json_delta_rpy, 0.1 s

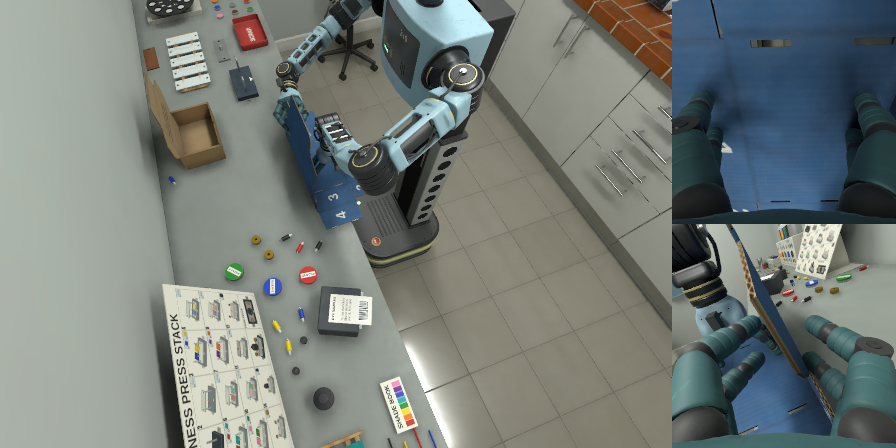R 419 -106 977, 22 97 -7, 93 -23 -29, 36, tips 19 -27 132, 19 25 131, -19 25 130, -19 -26 131. L 338 51 873, 0 0 -100, 100 -1 0, 112, tips 19 67 131, 19 -67 131, -19 -67 131, -19 68 131. Base. Camera 547 744 1883, -14 -43 -89, -94 34 -2

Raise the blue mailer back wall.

{"left": {"grip": 0.92}}
